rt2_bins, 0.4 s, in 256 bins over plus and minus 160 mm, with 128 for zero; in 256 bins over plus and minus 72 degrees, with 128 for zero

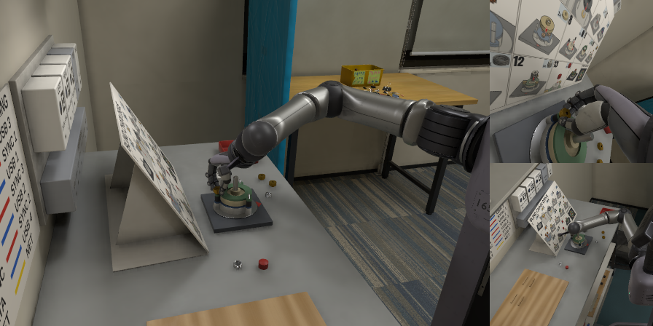R 443 -462 72, 2 -12 -99, 11 -99 12, 11, tips 12 27 104, 20 52 105, 5 50 105, -8 35 47. Base. Camera 872 263 546, -51 -74 -43, -83 56 4

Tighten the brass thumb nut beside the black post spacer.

0 128 128 128 127 128 121 255 128 128 128 128 128 128 128 128 128 127 129 127 128 128 128
